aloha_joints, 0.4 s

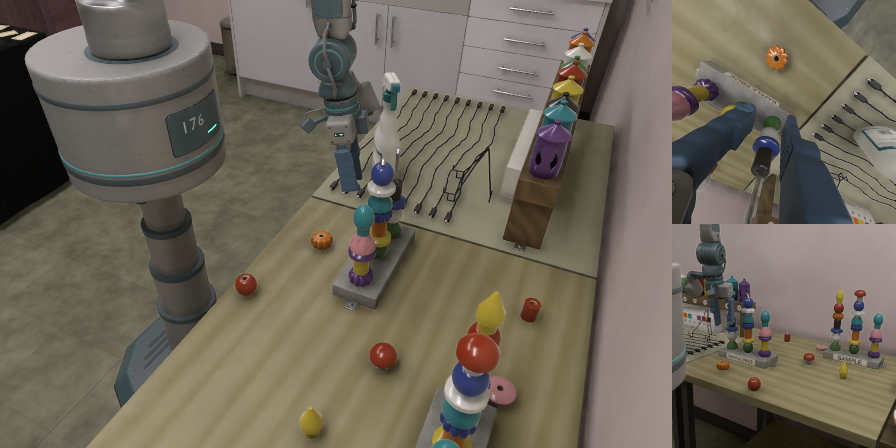R joints -14 52 126 -1 -8 -3, 462 105 160, 17 4 -99, -31 95 -1, 36. Torso joints 412. Base. Camera 829 -688 731, -36 69 -62, 89 46 0
[-0.236, 0.903, 2.195, -0.025, -0.132, -0.054, 0.40, 0.412, 0.000, 0.000, 0.000]

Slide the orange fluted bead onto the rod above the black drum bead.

[-0.160, 1.033, 2.395, -0.124, -0.684, -0.118, 0.63, 0.412, 0.000, 0.000, 0.000]
